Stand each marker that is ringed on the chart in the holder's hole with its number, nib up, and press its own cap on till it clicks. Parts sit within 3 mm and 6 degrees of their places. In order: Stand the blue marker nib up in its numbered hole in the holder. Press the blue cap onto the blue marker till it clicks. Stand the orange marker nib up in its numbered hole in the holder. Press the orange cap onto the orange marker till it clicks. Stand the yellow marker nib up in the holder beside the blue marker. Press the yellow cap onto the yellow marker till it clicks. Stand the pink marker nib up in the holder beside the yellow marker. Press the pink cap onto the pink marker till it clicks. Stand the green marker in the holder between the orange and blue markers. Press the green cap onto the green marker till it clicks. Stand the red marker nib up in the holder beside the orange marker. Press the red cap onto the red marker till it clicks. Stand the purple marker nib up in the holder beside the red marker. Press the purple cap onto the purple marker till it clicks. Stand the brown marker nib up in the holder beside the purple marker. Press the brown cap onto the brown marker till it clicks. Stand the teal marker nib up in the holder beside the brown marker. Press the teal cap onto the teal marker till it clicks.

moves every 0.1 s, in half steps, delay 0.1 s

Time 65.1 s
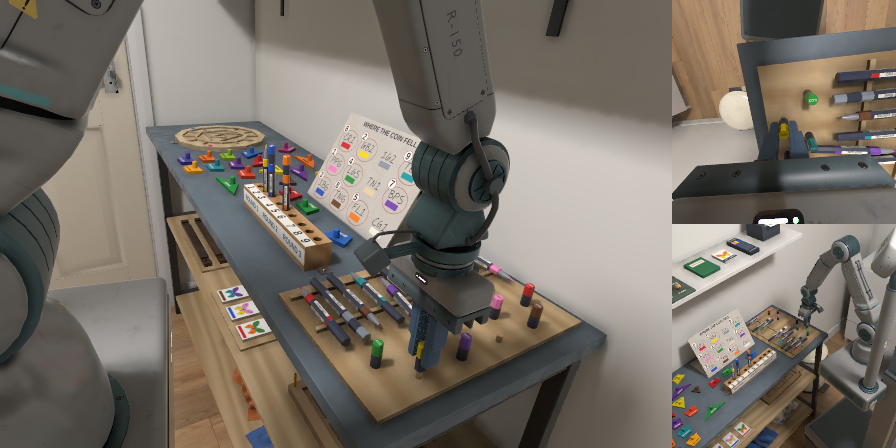C526 R530589350500600501451499587013e485456327

R454458586
R447466591
R445470591
R443472590
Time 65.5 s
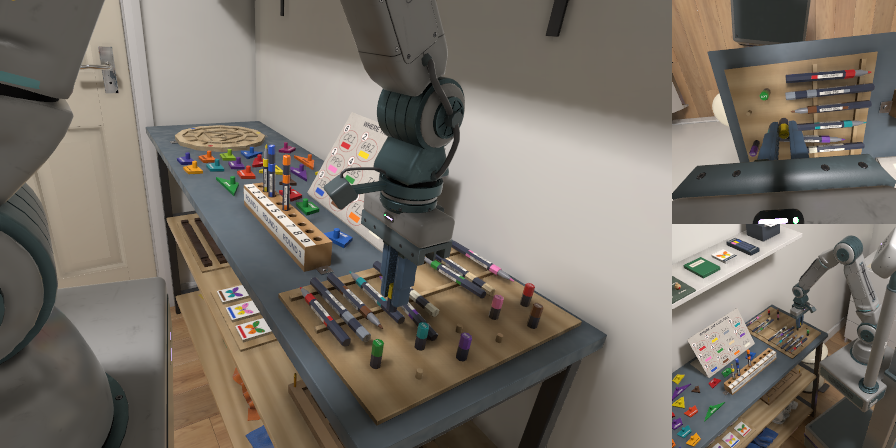C526 R519580368500600501450499587013e475453332

R442472588
R440470589
R438470590
R437472588
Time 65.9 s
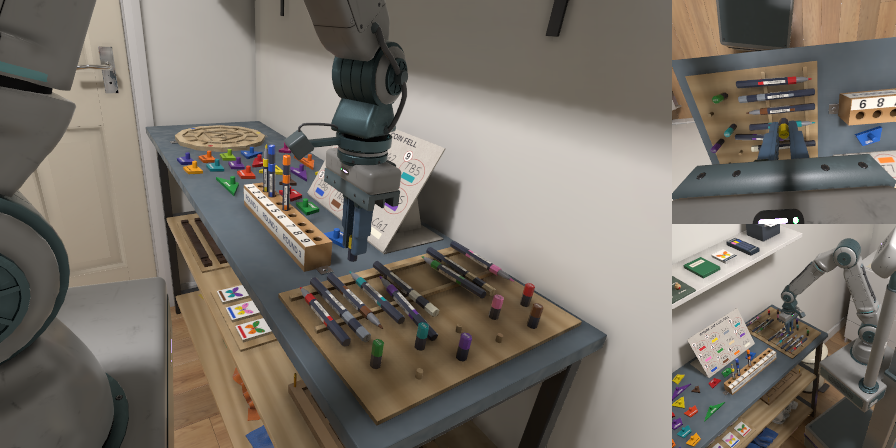C526 R506574388500600501450500587013e469453337

R439472587
R437472588
R437472588
R439472587
